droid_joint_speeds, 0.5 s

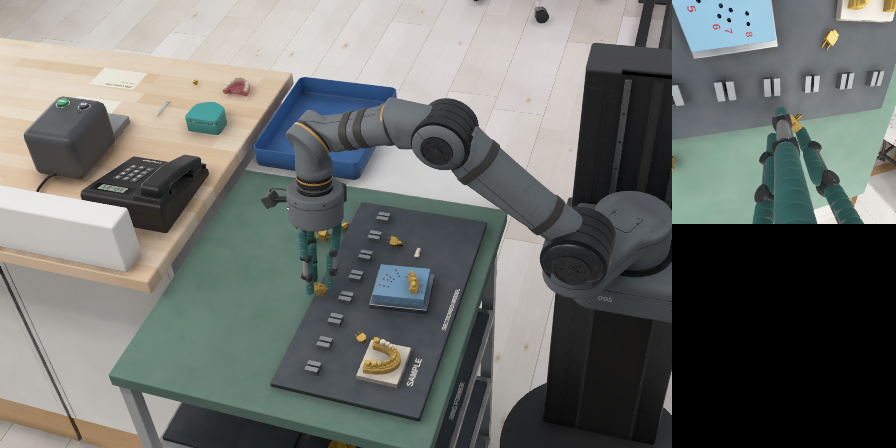R joints 30 63 43 68 -12 82 109, 233 -533 58, 19 -1 -98, 74 66 14, 30. Torso joints 683. Base. Camera 1315 -8 1255, -69 -30 -66, -33 94 -9

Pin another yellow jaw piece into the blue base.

[-0.50, 1.26, -0.34, 1.02, 1.57, -0.94, -2.17, 0.81, -0.008, 0.000, 0.000, 0.000]
